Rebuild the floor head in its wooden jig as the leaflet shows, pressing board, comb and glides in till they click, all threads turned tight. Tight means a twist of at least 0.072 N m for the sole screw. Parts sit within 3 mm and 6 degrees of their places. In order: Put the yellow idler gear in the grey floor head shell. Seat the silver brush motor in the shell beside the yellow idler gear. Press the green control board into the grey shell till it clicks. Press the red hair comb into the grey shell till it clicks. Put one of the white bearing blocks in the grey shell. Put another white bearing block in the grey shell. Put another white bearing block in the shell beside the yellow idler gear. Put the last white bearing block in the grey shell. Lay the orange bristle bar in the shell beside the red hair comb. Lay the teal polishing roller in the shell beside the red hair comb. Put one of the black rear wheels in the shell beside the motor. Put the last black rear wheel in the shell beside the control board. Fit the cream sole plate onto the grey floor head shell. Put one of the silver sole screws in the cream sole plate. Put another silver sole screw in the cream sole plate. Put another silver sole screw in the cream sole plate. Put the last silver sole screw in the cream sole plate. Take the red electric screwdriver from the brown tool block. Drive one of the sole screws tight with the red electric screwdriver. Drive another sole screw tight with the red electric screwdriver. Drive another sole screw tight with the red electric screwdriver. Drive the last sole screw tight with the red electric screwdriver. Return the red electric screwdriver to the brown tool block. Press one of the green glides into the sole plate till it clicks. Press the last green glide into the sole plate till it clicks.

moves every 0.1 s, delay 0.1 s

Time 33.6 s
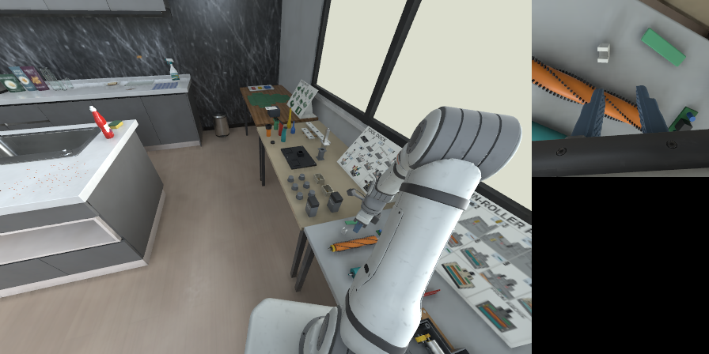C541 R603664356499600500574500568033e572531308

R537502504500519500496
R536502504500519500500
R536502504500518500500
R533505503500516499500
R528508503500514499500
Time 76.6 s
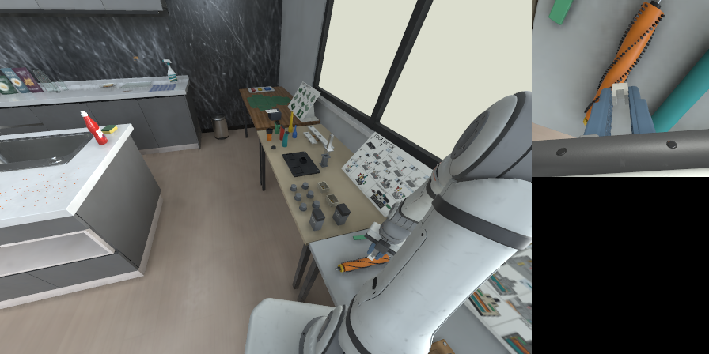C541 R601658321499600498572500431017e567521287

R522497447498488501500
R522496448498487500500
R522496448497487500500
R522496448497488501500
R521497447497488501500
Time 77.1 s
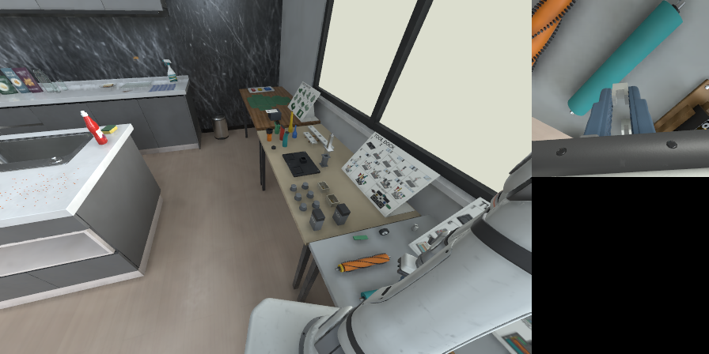C541 R613656294497600495586500449017e570518274

R518496446498487501500
R514496445498487501500
R511496445498487501500
R507496444497487501500
R503496444497487502500
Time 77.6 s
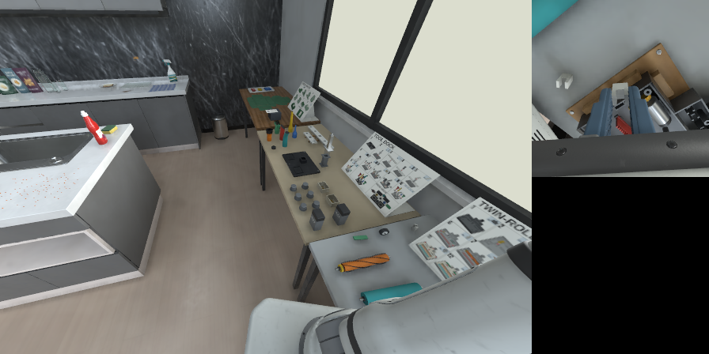C541 R620654265496600493595501470017e571517263

R498496443497488502500
R496496443498488502500
R494496444498488502500
R494496444498487502500
R494496444497487502500
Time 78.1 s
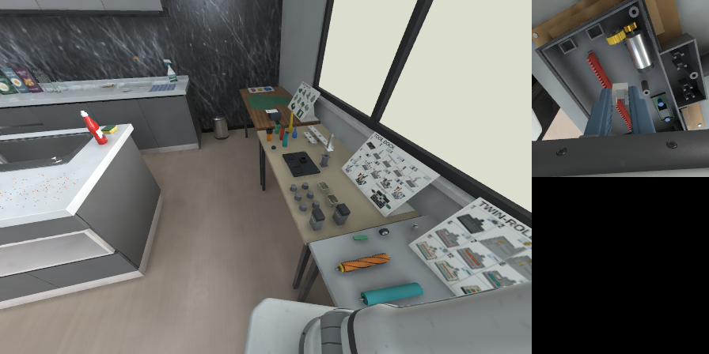C541 R618651235495599490600505492017e569517253

R494496443497488502500
R494496443498488502500
R494497444498488503500
R494504445498488503500
R495514450498489502500
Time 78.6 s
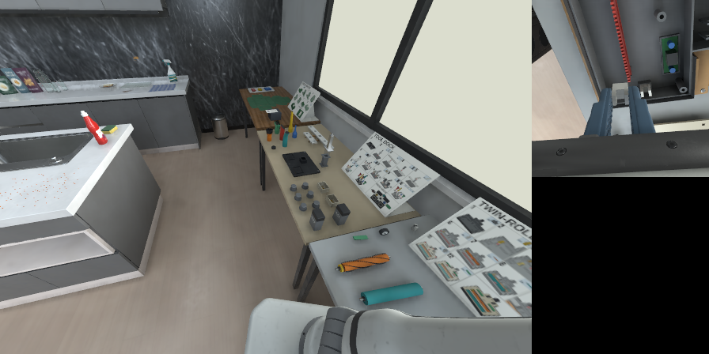C541 R614650205493599486599509514017e569517244

R497527466498492501500
R499535483499496501500
R500532495
R501523499
R500512501
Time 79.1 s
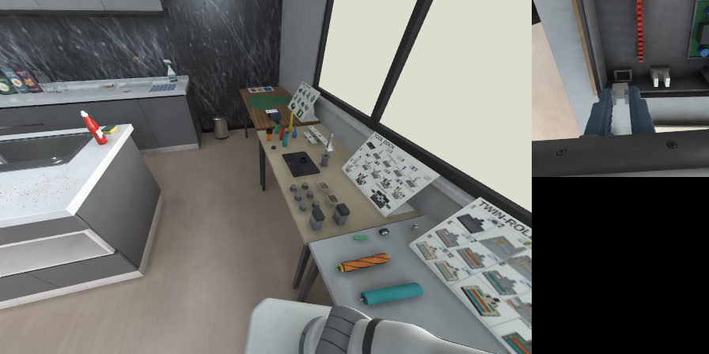C541 R613664193492598484597511523017e579524231

hold
hold
hold
R500505499
R500509499
R500508500
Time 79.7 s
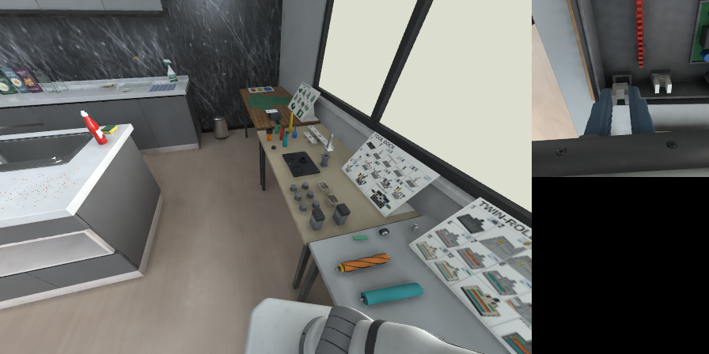C541 R613667192493598484597511523017e583526228

R500505500
R500502501
R501501501
R501501502
R502501502
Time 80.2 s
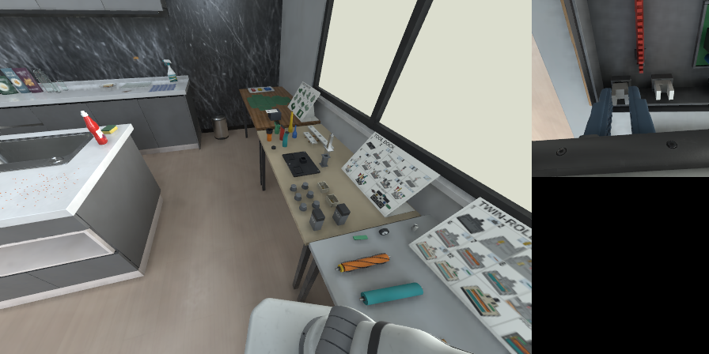C541 R613669193493598484597511523017e584528227

R501501501502500499500
R501501500504499498500
R500502499506500497500
R500502499507500496500
R500502498508500496500
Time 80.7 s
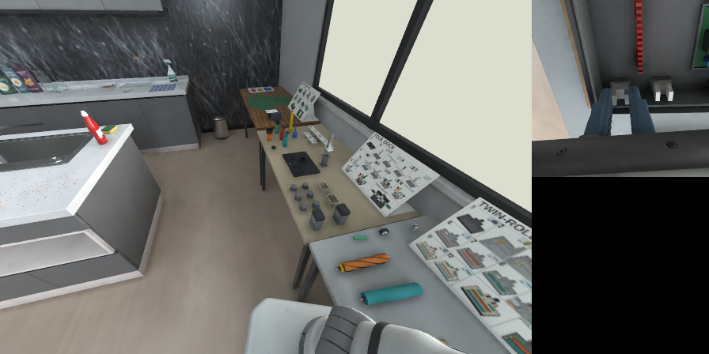C541 R613670193495599489597508524017e584528226

R500502498507500497500
R500504498505500498500
R500506499
R500504499501500499500
hold
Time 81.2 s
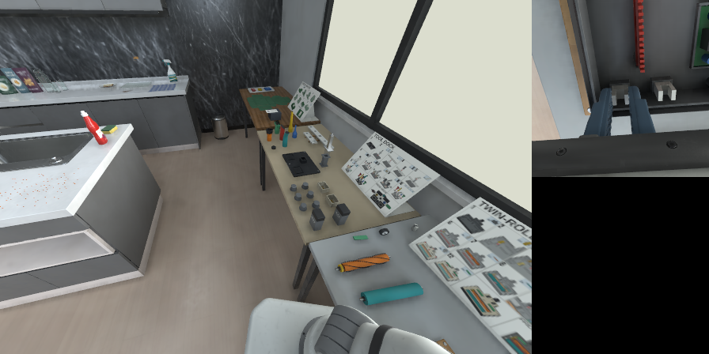C541 R613672192499600500597501524017e583529221

hold
R500501500
R500501500500500500510
R500501500500500500505
hold
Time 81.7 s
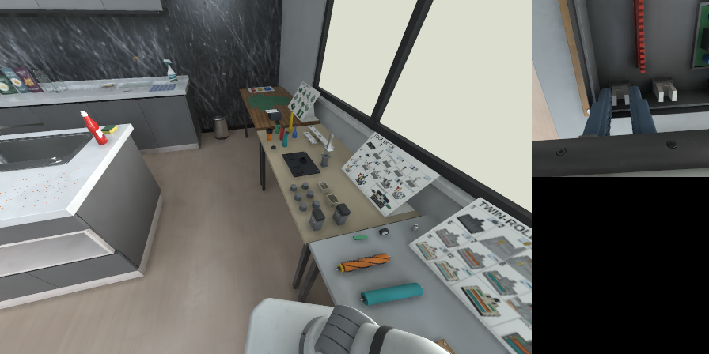C541 R613672192500600500597500524023e583530221

hold
hold
hold
R500497500
R500486501
R500475504500502500500
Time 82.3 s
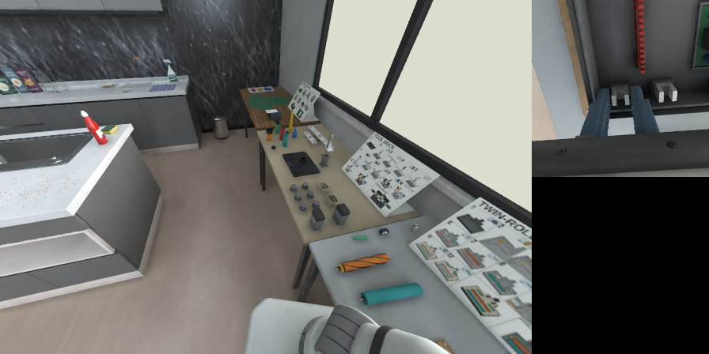C541 R613672192500600500597500524022e583529221

R503474519500507499500
R507480535500513499500
R510489546500516498500
R510497551501518498500
R510501552501519498500
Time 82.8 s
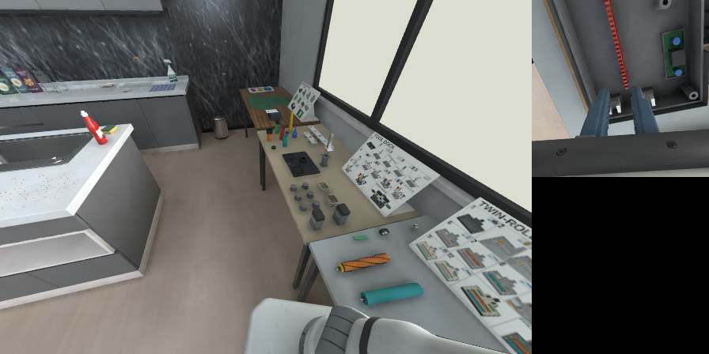C541 R616661205502600499600498508022e576522233

R511502552501519498503
R510502552501519498500
R510502552502519497500
R511502552502518497500
R510502553502518498500
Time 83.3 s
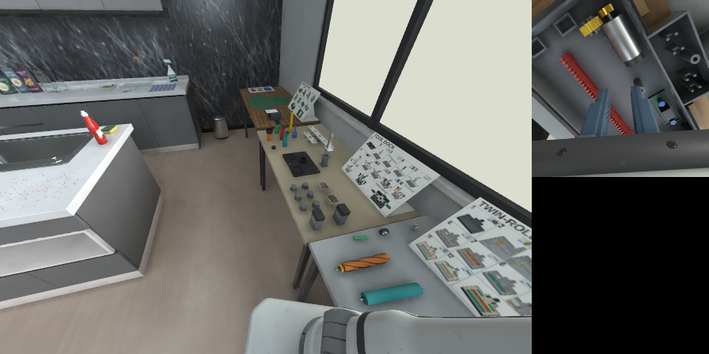C541 R621662232505600499596495473022e578520247

R511502553502519498500
R511502552503519498500
R511501552503519497500
R511501553503519497500
R511502553503518498500
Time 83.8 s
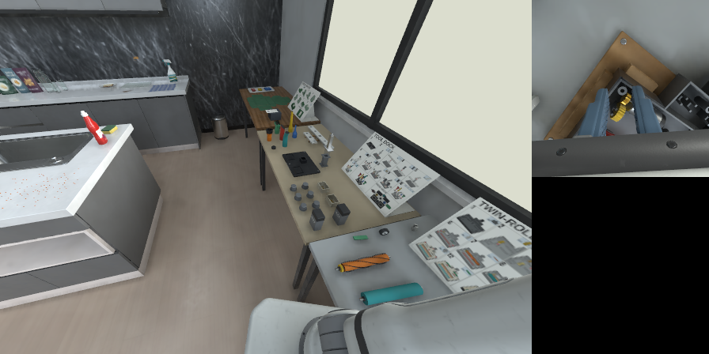C541 R627663260509600499581492442025e580520260

R511502553503518498500
R511502553503519498503
R510502553503519498500
R511502553504519498500
R511502553504518498500
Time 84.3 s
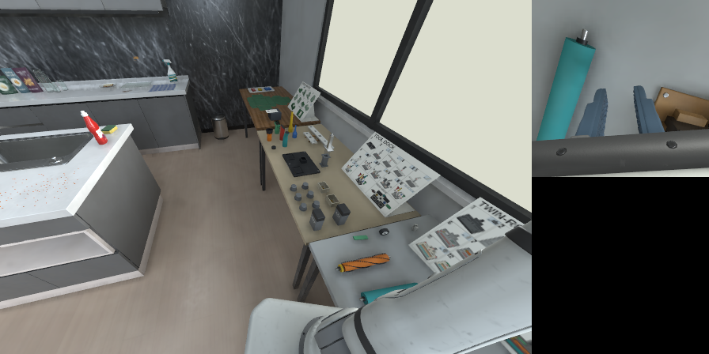C541 R633664288513599499556492418028e583523274

R511502553503518498500
R511502553503519498500
R511502553504519498500
R511502552504518498500
R512501549504518498500
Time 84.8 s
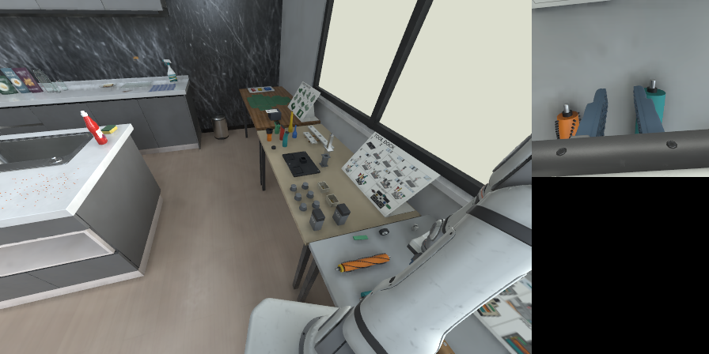C541 R638665316517599499524495403028e586528288

R514501547504518498500
R517501543505518498500
R519501540505518498503
R521501536504518498500
R523501533504518497500
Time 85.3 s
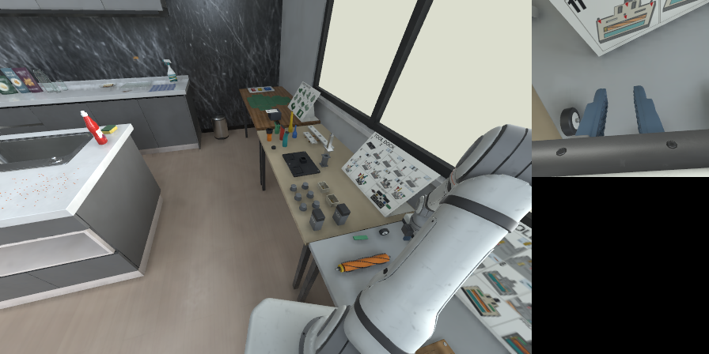C541 R647665340520598500490501400028e590536301

R526501530505518497500
R527501527505518498500
R529501525505518498500
R530501523505518498500
R528500520504516498500
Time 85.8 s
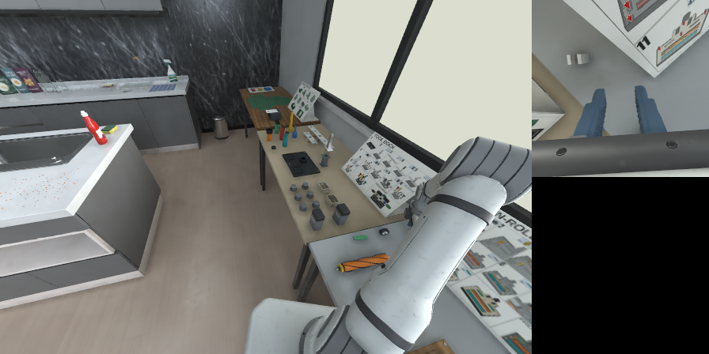C541 R660666356524597499458510410031e596546309

R524500517504514498500
R518500513503511498500
R512500509502507498500
R506500504501503499500
R502499501
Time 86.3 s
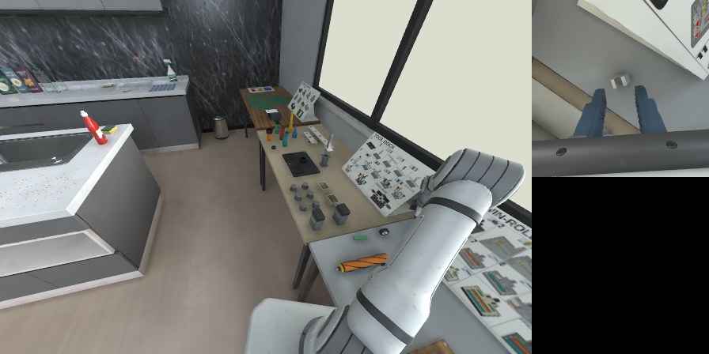C541 R672666364526596499438516423031e601554314

R501499500
hold
hold
R500500493499497498500
R500500486498493495500
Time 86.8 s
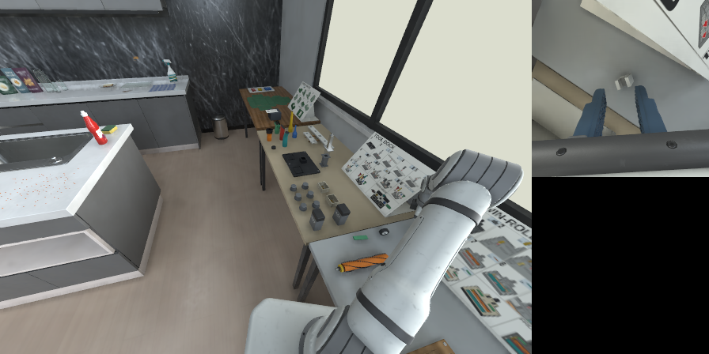C541 R673666364527596499438517423031e601554314

R499500486497489493500
R498500491495486492500
R496500503494486491500
R495502512494487492500
R500511512496491495500
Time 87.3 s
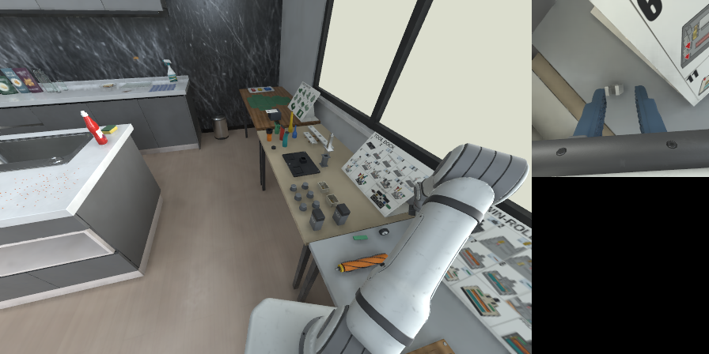C541 R672666361540592499459517410031e598550313

R506520507498496497500
R509519502
R507513501
R503506500
hold
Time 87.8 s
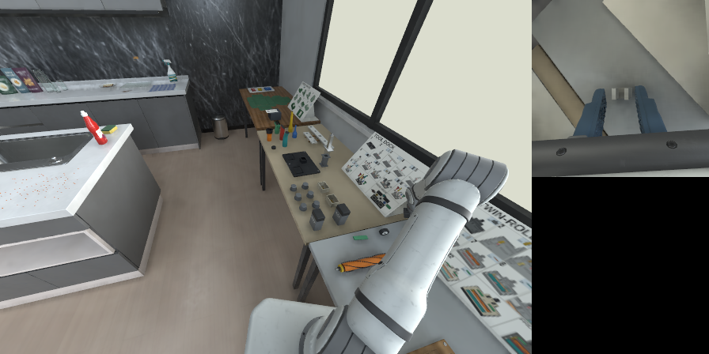C541 R674674364544590499465516408031e600556317

hold
R500499500500500500495
hold
R500500500500500500495
R500500499500500500495
R500500499500500500495
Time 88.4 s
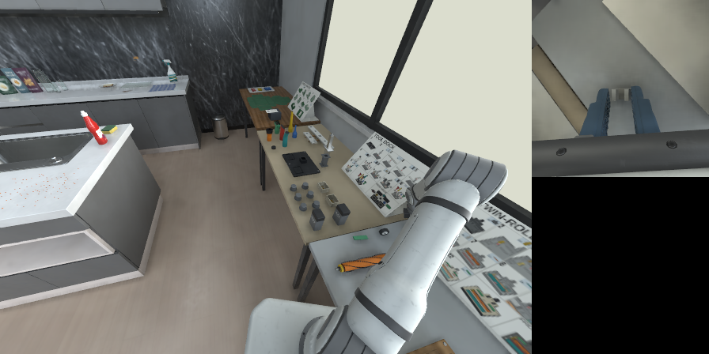C541 R674675364544590499465516408022e600557317

R500499500500500500495
R500500500500500500495
hold
R500501500500500500495
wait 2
R497490498501501501500
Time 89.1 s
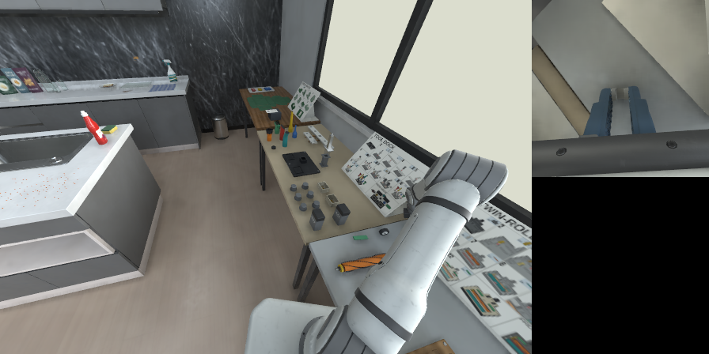C541 R674674364544590499465516408017e600557317

R491480494501504501500
R480476485500509501500
R470481478500514501500
R465487475500517501500
R463491474499517501500
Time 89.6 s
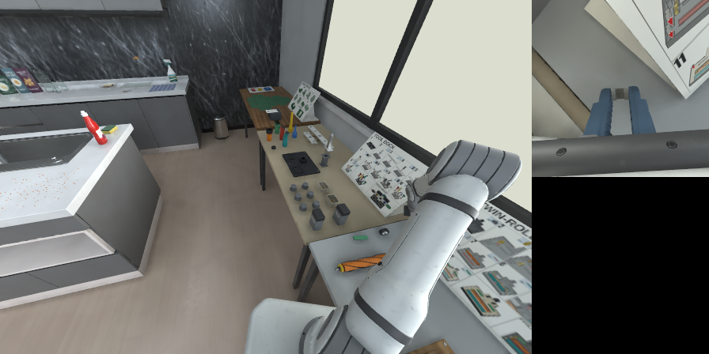C541 R666666358542590494454516413017e594548313

R462493473499517500500
R463495473499518500500
R465503475499517500500
R469513478499514500500
R480522486499509500500
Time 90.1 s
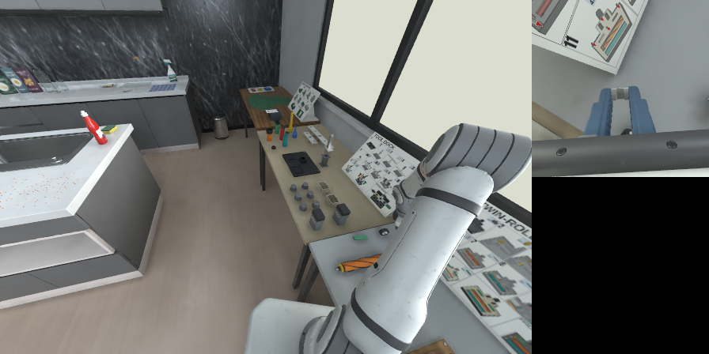C541 R647663345539590481429516431017e585539310

R492526495500504500500
R499522499
R500514500
R500506500
R500502500
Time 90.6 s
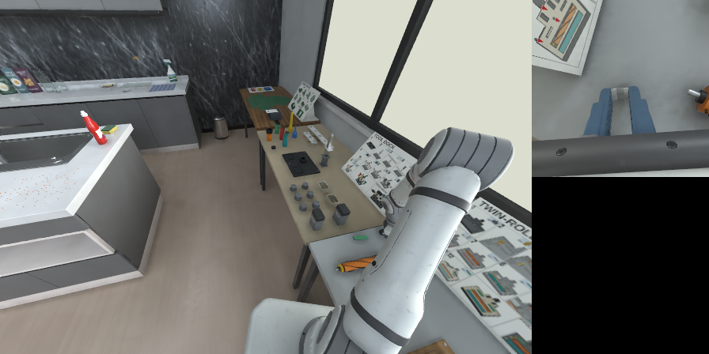C541 R642674341537590477424516437017e587543314

hold
hold
R500501500500500500514
hold
hold
hold
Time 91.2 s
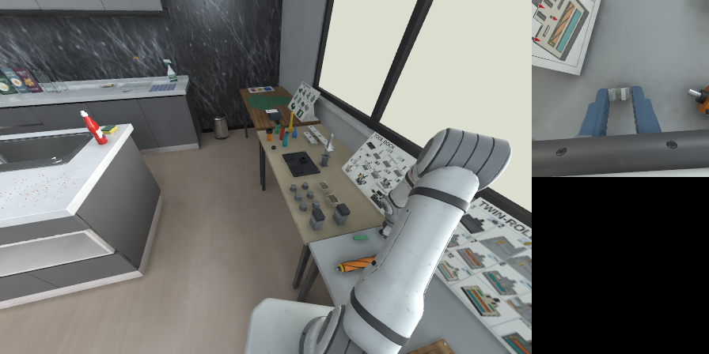C541 R642674341537590477424516437029e587543315

R500492500
R500480500
R500477499503500504500
R500485499507501511500
R501494499509502515500
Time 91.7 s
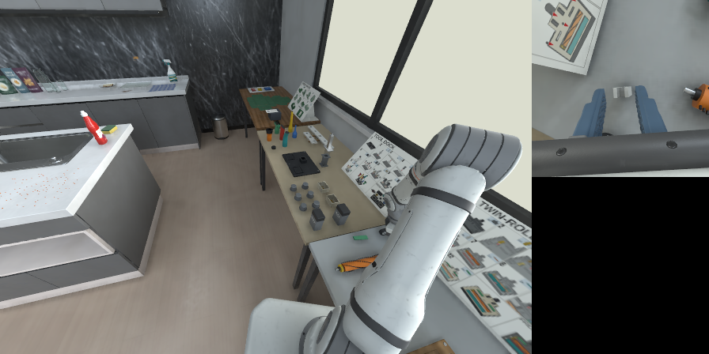C541 R642668341535591479423515437031e585539311

R501499500510502516500
R500501500510501515500
R501501500509501514500
R500501500507501512497
R500501500505501508500
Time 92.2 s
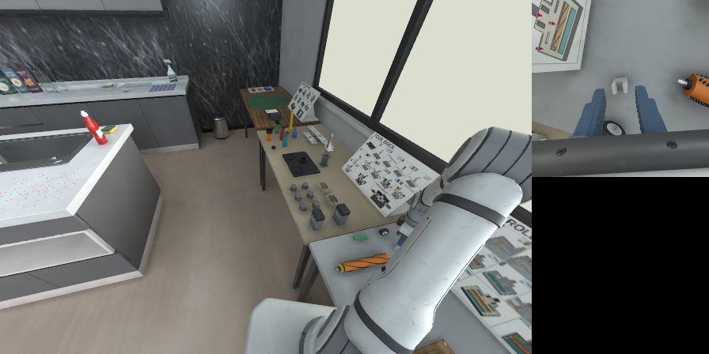C541 R642667341509599495419504441031e591538303

R500501500503500505500
R500500500
hold
hold
R501507500500497500500
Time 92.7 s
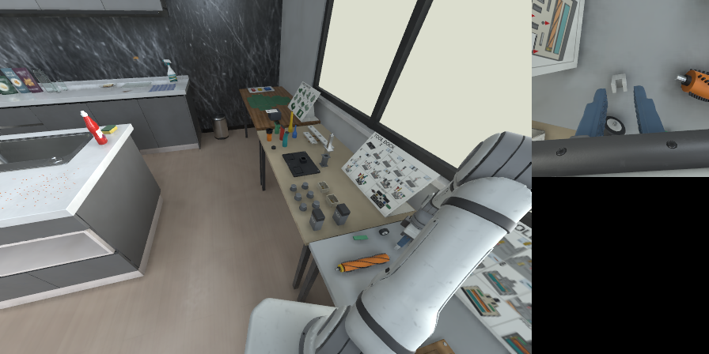C541 R642667341500600500419500442028e593539301

R501514500500494500500
R501516500500495500500
R501512500
R500507500
hold
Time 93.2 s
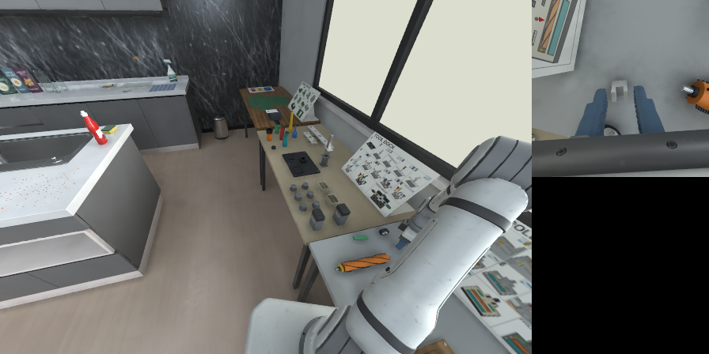C541 R642673341500600500422500437028e596542304

hold
R500500500500500500491
hold
hold
R500499500500500500491
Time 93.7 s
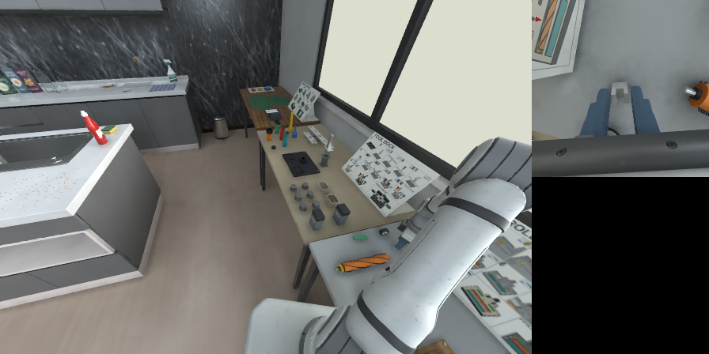C541 R642674341500600500422500437019e596542304

hold
R500500500500500500492
R500500500
R500500500500500500492
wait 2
R500486500
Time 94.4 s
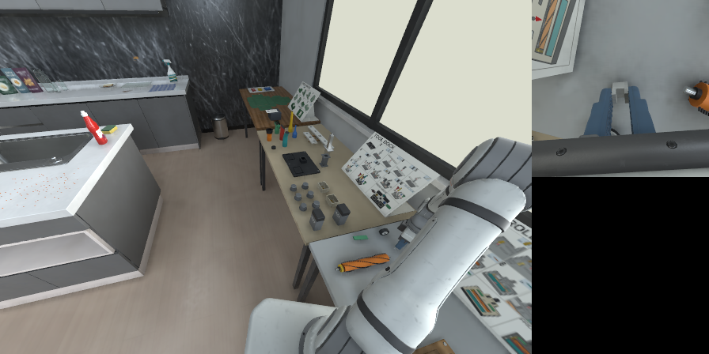C541 R642674341500600500422500437017e596542304

R500472500
R500462499
R500461499
R500468500
R500478500
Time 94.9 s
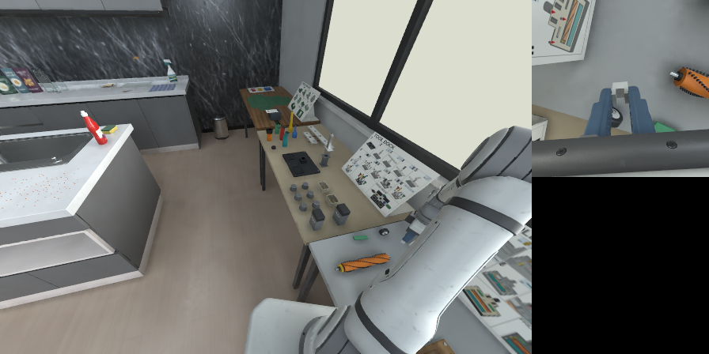C541 R642658341500600500422500437017e590535299

R500489500
hold
hold
hold
B496500500
B486500500
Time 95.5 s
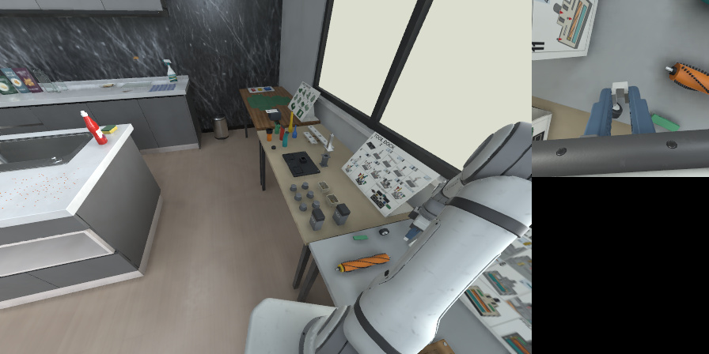C541 R642654341500600500422500437017e588533297

B474500500
B468500500
B469500500
B478500500
B489500498
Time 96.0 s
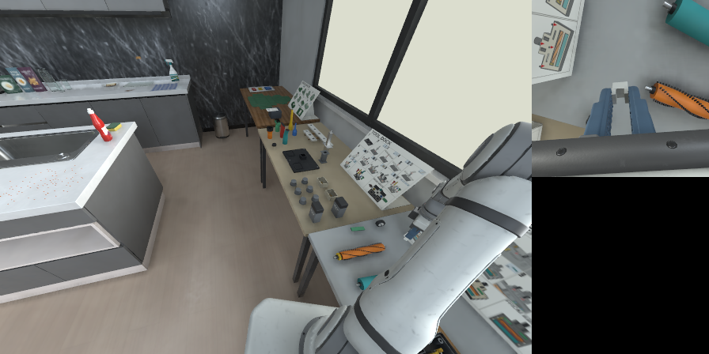C541 R642654341500600500422500437017e588533297

B490500489
B481500474
B471501456
R501498496 B463500441
B456501425
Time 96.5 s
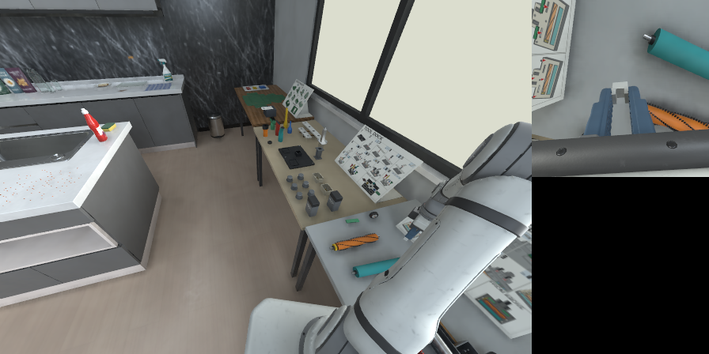C541 R642654341500600500422500437017e588533297

R501500499 B450502409
B447502400
B447501395
R501501500500501500500 B449503389
B453504388
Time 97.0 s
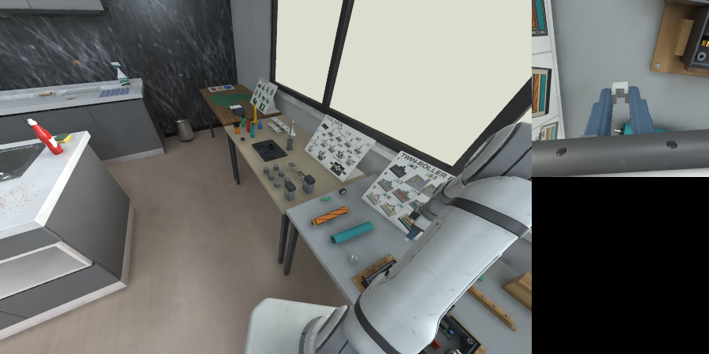C541 R643654340500600500422500437017e588533297

B459504395
B468504407
R500501502 B476506428
R498499501 B486506451
R499500502
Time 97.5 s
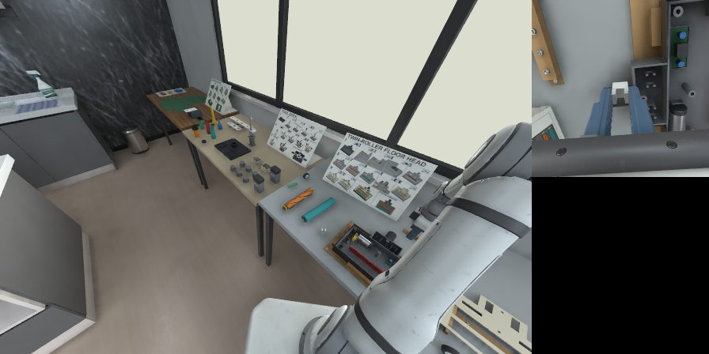C541 R643654341500600500422500438017e588533297

R500502503499499500500
R498500501
R499499500
R500500500
hold
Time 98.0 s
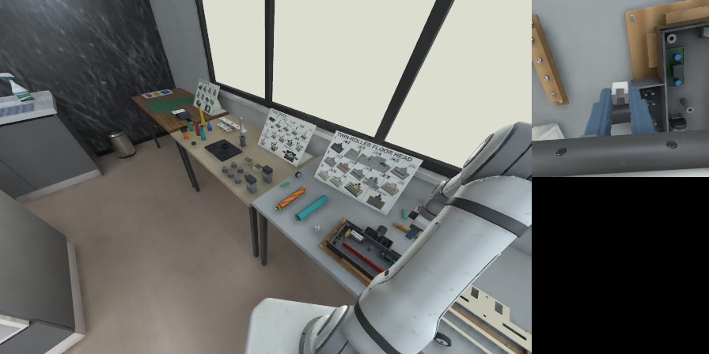C541 R642654341500600500422500437017e588533297

hold
hold
hold
R488500502500500501500 B500500500
R474501505500499502500
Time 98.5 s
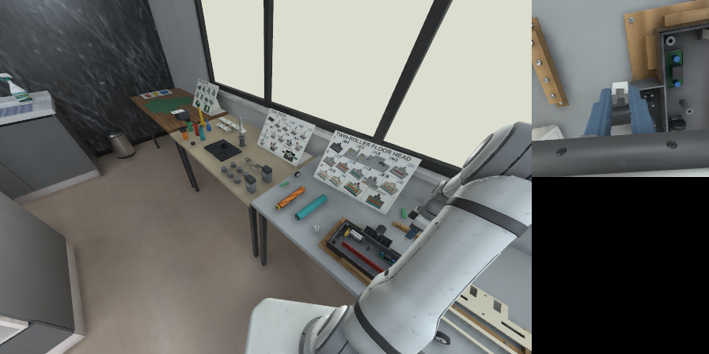C541 R642654341500600500422500437017e588533297

R462501507501498503500
R454502509501498504500
R450502509501498505500
R449501510501498505500
R449502510501498505500
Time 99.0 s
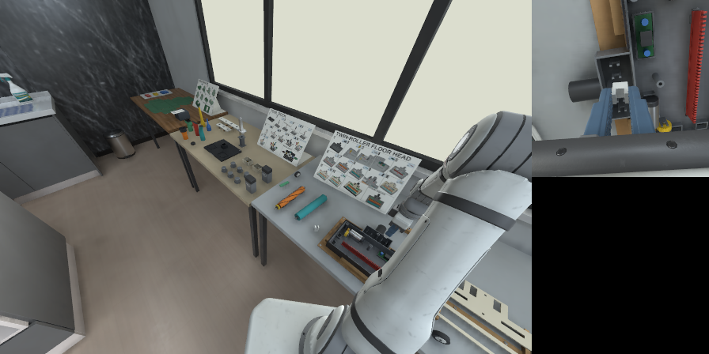C541 R622655345495600501424496435017e580529298

R449502510501498505500
R449502510501498505500
R451502510501498505500
R457505508501499505500
R464509506501499504500
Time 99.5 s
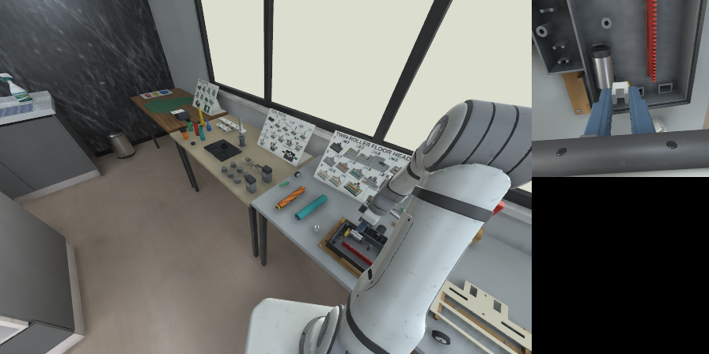C541 R595656351487599502427491432017e569526300

R477512504
R488512503
R496508501501500501500
hold
hold
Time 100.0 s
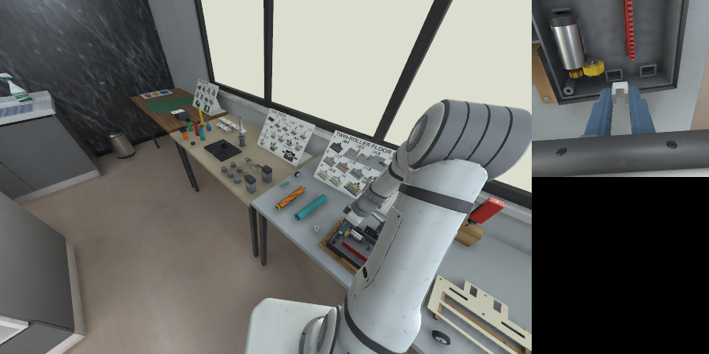C541 R584661353483599503428490431017e567527303

R500500500
hold
hold
R501507502
R502514503499500500500
R501516503
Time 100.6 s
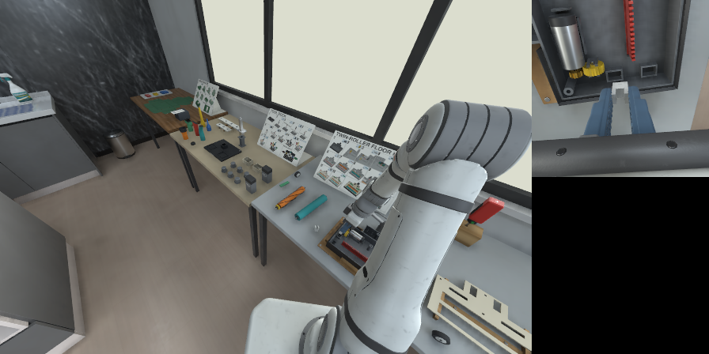C541 R584662353483598503428490431017e568528305

R501512501
R500507500
R500504500
R500503500
R501502500
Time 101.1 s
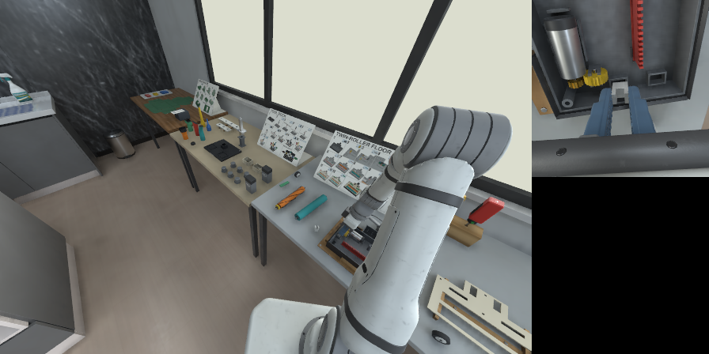C541 R584668354483598502428489431017e570531309

R502500500
R503500500
R502501500500499498500
R500501500500499496500
R498501500499500493500
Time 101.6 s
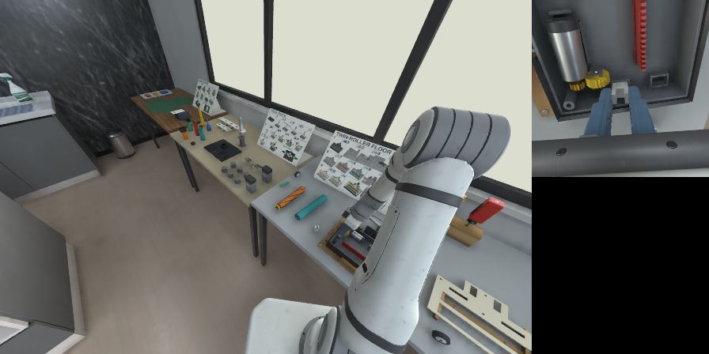C541 R585669354483599502429490431017e570532309

R498501500498500492500
R497502500498500492500
R498502500499500493500
R498504500500500495500
R498506500500500497500
